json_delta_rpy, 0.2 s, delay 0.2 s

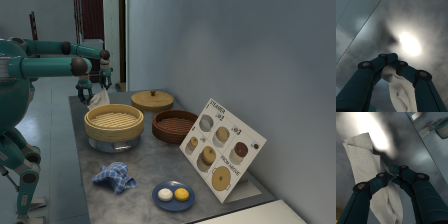R 438 -31 77, 1 0 -100, -81 58 -1, 0, tips 0 -6 146, 12 3 146, -12 5 148. L 594 184 75, 0 0 -100, 65 -76 0, 0, tips 0 5 144, 12 2 145, -12 -2 146. Base. Camera 303 -1674 764, 35 84 -42, 93 -36 6

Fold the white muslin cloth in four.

{"right": {"position": {"x": -4.3, "y": -9.4, "z": 41.2}, "rotation": {"roll": 0.1, "pitch": 0.0, "yaw": 4.4}}, "left": {"position": {"x": -22.1, "y": 1.7, "z": 39.8}, "rotation": {"roll": 0.0, "pitch": 0.0, "yaw": 5.1}}}
